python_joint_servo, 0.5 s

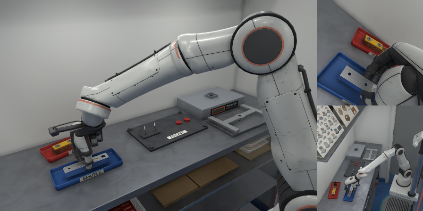R joints -44 17 102 -47 41 51, 559 404 38, -1 0 -100, 99 15 -1, 26, tips 22 43 176, 34 91 178, 9 90 178, -14 58 81, -31 58 74. Torso joints 368. Base. Camera -151 450 531, 83 -38 -40, -43 -90 -3
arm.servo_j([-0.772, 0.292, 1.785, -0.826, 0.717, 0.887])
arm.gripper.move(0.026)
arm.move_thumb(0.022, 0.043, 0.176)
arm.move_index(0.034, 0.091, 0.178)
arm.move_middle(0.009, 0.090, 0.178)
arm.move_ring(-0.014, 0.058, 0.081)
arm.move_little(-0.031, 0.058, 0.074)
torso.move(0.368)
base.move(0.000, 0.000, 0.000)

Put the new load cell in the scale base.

arm.servo_j([-0.712, 0.211, 1.771, -0.738, 0.777, 0.707])
arm.gripper.move(0.011)
arm.move_thumb(0.025, 0.072, 0.167)
arm.move_index(0.032, 0.075, 0.173)
arm.move_middle(0.008, 0.076, 0.172)
arm.move_ring(-0.014, 0.060, 0.079)
arm.move_little(-0.031, 0.059, 0.072)
